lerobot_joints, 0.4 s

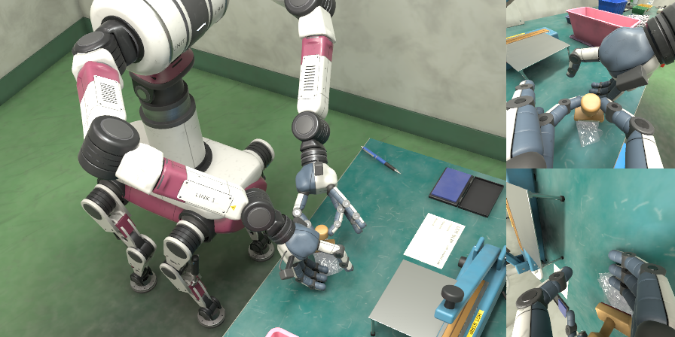R joints 112 48 49 85 -103 -18 -149, 741 -313 44, 60 22 -77, -72 -26 -64, 55, tips 0 -37 145, 23 35 147, 0 36 146, -23 35 147. L joints 107 -11 51 65 6 11 23, 683 -255 91, 48 -72 -50, -83 -56 0, 23, tips 0 21 144, 23 -87 141, 0 -19 146, -23 -81 144. Torso joints 145. Camera 1226 -1113 1268, -46 56 -69, 83 54 -12
{"right_j1.pos": 112.4, "right_j2.pos": 47.8, "right_j3.pos": 48.7, "right_j4.pos": 84.9, "right_j5.pos": -102.7, "right_j6.pos": -18.4, "right_j7.pos": -148.8, "right_grip.pos": 44, "right_thumb_x.pos": 0.0, "right_thumb_y.pos": -37.3, "right_thumb_z.pos": 145.0, "right_index_x.pos": 23.0, "right_index_y.pos": 35.3, "right_index_z.pos": 146.9, "right_middle_x.pos": 0.0, "right_middle_y.pos": 35.6, "right_middle_z.pos": 146.5, "right_ring_x.pos": -23.0, "right_ring_y.pos": 35.4, "right_ring_z.pos": 146.7, "left_j1.pos": 106.7, "left_j2.pos": -11.0, "left_j3.pos": 50.9, "left_j4.pos": 65.1, "left_j5.pos": 5.9, "left_j6.pos": 11.0, "left_j7.pos": 22.8, "left_grip.pos": 18, "left_thumb_x.pos": 0.0, "left_thumb_y.pos": 21.2, "left_thumb_z.pos": 144.4, "left_index_x.pos": 23.0, "left_index_y.pos": -87.3, "left_index_z.pos": 141.1, "left_middle_x.pos": 0.0, "left_middle_y.pos": -19.1, "left_middle_z.pos": 146.1, "left_ring_x.pos": -23.0, "left_ring_y.pos": -81.4, "left_ring_z.pos": 144.0, "t1.pos": 144.9}

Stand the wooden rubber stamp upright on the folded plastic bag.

{"right_j1.pos": 112.4, "right_j2.pos": 47.8, "right_j3.pos": 48.7, "right_j4.pos": 84.9, "right_j5.pos": -102.7, "right_j6.pos": -18.4, "right_j7.pos": -148.7, "right_grip.pos": 43, "right_thumb_x.pos": 0.0, "right_thumb_y.pos": -36.9, "right_thumb_z.pos": 144.9, "right_index_x.pos": 23.0, "right_index_y.pos": 35.2, "right_index_z.pos": 147.0, "right_middle_x.pos": 0.0, "right_middle_y.pos": 36.0, "right_middle_z.pos": 146.6, "right_ring_x.pos": -23.0, "right_ring_y.pos": 35.8, "right_ring_z.pos": 146.8, "left_j1.pos": 106.9, "left_j2.pos": -12.2, "left_j3.pos": 49.7, "left_j4.pos": 65.3, "left_j5.pos": 8.0, "left_j6.pos": 14.1, "left_j7.pos": 23.8, "left_grip.pos": 6, "left_thumb_x.pos": 0.0, "left_thumb_y.pos": 5.0, "left_thumb_z.pos": 137.7, "left_index_x.pos": 23.0, "left_index_y.pos": -87.0, "left_index_z.pos": 141.3, "left_middle_x.pos": 0.0, "left_middle_y.pos": 5.3, "left_middle_z.pos": 135.7, "left_ring_x.pos": -23.0, "left_ring_y.pos": -81.1, "left_ring_z.pos": 144.1, "t1.pos": 144.9}
